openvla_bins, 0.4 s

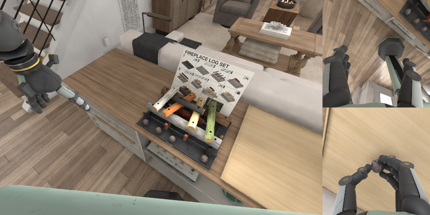R 786 353 581, 18 67 72, -98 15 11, 27, tips 0 -20 145, 23 15 145, 0 24 147, -23 14 145. L -315 -6 448, 0 61 79, 100 7 -5, 126, tips 0 76 145, 23 -74 147, 0 -74 147, -23 -74 147. Base. Camera 735, 0 -61 -80

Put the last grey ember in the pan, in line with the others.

67 91 139 128 86 75 24 128 125 129 128 128 128 128 131 129 128 129 128 128 128 128 128 128 128 255 128 128 128 128 128 128 128 128 128 128 128 128 128 128 128
